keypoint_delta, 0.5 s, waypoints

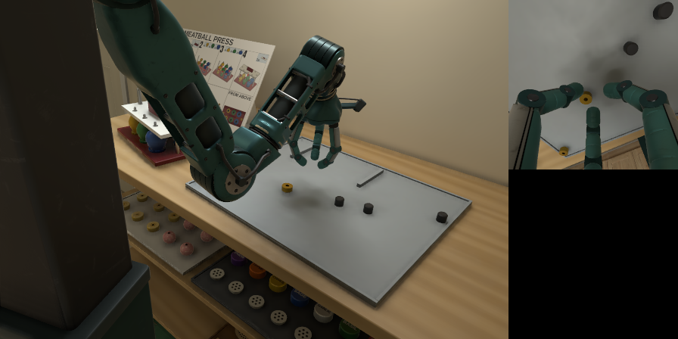R 144 372 762, -1 100 0, -29 0 -96, 29, tips 0 -23 153, 20 11 152, -20 11 153. Base. Camera 468, 2 47 88, 100 -3 0

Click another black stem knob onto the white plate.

R559534452507500493497501507t500500500i499499500m500500500 B500500500
